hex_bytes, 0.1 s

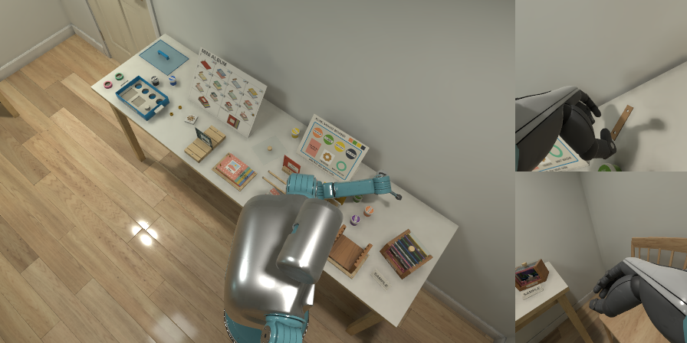R 390 1490 -35, 14 58 80, 98 0 -17, 12, tips 15 33 125, 21 60 126, 5 60 125. L 560 1545 789, 0 100 0, -36 0 -93, 16, tips 17 -25 107, 17 -68 108, 7 -43 74. Base. Camera 2438, 1 87 49, 100 -1 0

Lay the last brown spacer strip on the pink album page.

800800800800800800DFA8008008008008008008008008008227B282D7FF7F1734D51800800800800800800800800800800800800
